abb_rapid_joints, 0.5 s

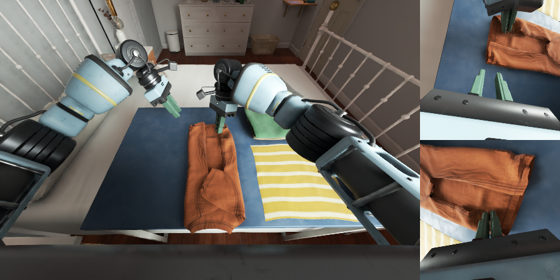R joints 110 1 -71 42 -94 104 -76, 591 -34 823, -34 11 -93, 84 48 -25, 5. L joints 104 24 -55 66 -91 95 -50, 625 126 884, -9 -47 -88, -99 0 10, 24. Torso joints 337. Base. Head 0 52. Camera 212 0 1231, 62 0 -78, 0 -100 0
T_ROB_R: MoveAbsJ [110.1,0.6,-71.3,41.7,-93.6,104.4,-76.2], vmax, fine, tool0;
T_ROB_R: g_MoveTo 4.6;
T_ROB_L: MoveAbsJ [104.1,23.8,-55.1,66.4,-90.8,95.0,-50.2], vmax, fine, tool0;
T_ROB_L: g_MoveTo 23.8;
Set_torso [337.2];
Set_base [0.0,0.0,0.0];
Set_head [0.0,51.5];

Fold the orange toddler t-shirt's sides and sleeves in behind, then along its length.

T_ROB_R: MoveAbsJ [110.2,1.3,-70.5,42.2,-92.9,104.5,-73.9], vmax, fine, tool0;
T_ROB_R: g_MoveTo 5.1;
Set_base [0.1,0.0,0.0];
